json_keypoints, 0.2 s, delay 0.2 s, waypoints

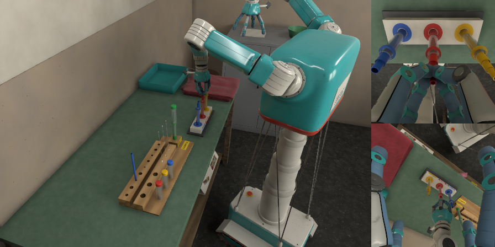R 359 -110 477, 0 0 -100, -19 98 0, 126, tips 0 -73 123, 72 0 123, 0 72 123, -72 0 123. L 462 111 192, -6 -3 -100, 91 -42 -5, 1, tips 0 5 122, 5 0 122, 0 -9 122, -9 0 123. Base. Camera -255 1131 903, 51 -63 -59, -78 -63 -1
{"right": {"points": [359.2, -109.7, 597.2, 373.1, -181.9, 477.5, 345.7, -38.4, 476.9], "thumb": [0.0, -72.6, 123.2], "index": [72.4, 0.0, 123.3], "middle": [0.0, 72.4, 123.3], "ring": [-72.4, 0.0, 123.3]}, "left": {"points": [469.8, 114.1, 312.0, 471.7, 106.2, 191.8, 452.6, 115.0, 192.8], "thumb": [0.0, 5.3, 121.8], "index": [5.2, 0.0, 122.1], "middle": [0.0, -9.1, 122.5], "ring": [-9.0, 0.0, 122.7]}, "base": [0.0, 0.0, 0.000]}

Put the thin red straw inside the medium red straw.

{"right": {"points": [359.1, -109.6, 597.7, 373.0, -181.8, 478.0, 345.6, -38.3, 477.4]}, "left": {"points": [469.7, 114.3, 311.5, 471.8, 106.3, 191.3, 452.0, 115.3, 192.3], "thumb": [0.0, 7.3, 121.8], "index": [7.2, 0.0, 122.1], "middle": [0.0, -10.1, 122.5], "ring": [-10.0, 0.0, 122.7]}, "base": [0.1, 0.0, 0.000]}
